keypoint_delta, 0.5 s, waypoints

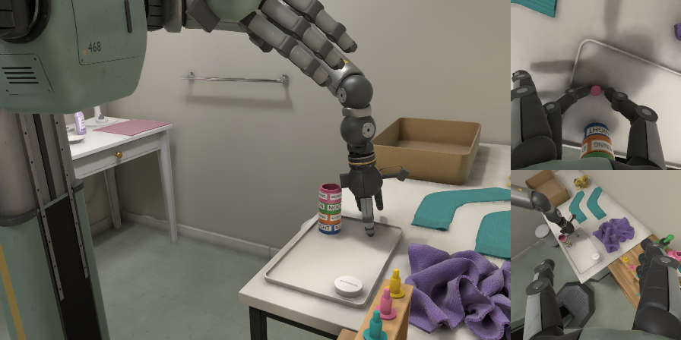R 46 29 534, 62 66 42, 48 10 -87, 126, tips 0 -75 145, 23 74 147, 0 74 147, -23 74 147. L 252 452 885, 15 99 -6, -27 -2 -96, 21, tips 0 22 144, 23 -96 135, 0 -17 145, -23 -96 135. Camera 473, -1 33 95, 100 4 0

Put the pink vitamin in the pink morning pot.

R500500500500500501500499501 L500501501502501507498500494t500495501i500493493m500504501r500493494
